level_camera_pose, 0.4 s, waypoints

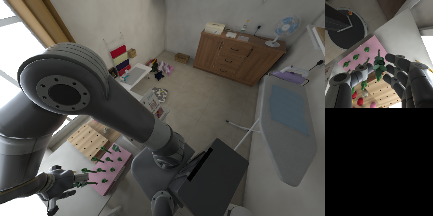R -421 654 -1, 0 100 0, -92 0 -39, 32, tips 0 -28 175, 30 24 177, 0 27 178, -30 23 177. Base. Camera 1696, 0 82 57, 100 0 0
R395663250500600500408500461032t500500500i500500500m500500500r500500500 B500500500

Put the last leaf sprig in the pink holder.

R395667249499600499408499461017t500503499m500495499
